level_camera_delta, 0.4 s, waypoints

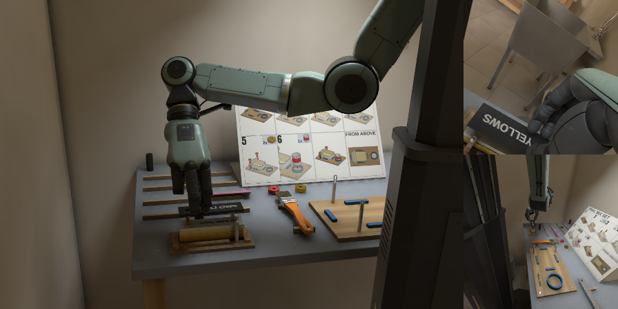R -61 378 783, 4 100 -1, 12 -2 -99, 16, tips 18 38 149, 31 70 150, 9 75 150, -13 52 67. Base. Camera 472, 0 33 94, 100 -1 0

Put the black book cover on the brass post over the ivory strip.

R501509499500500500485t503513497i499494498m500494498r500500500 B500500500
